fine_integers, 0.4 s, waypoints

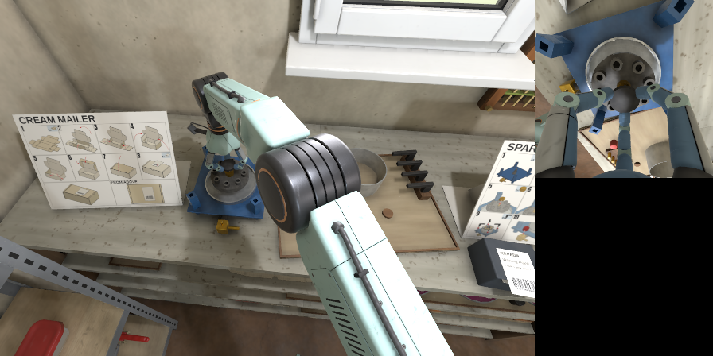R 456 507 956, 2 1 -100, 86 -50 1, 36, tips 0 -25 144, 23 14 145, -21 14 144. Base. Camera 39 234 1545, 56 20 -81, 33 -94 0
45604,50657,95612,27207,15651,263,3582,0,-2517,14392,2321,1382,14490,-2145,1389,14422,0,0,0

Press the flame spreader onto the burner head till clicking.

45619,50666,94617,27208,15656,247,2107,0,1317,11765,-2401,-1384,9905,2370,-1285,9981,0,3,0
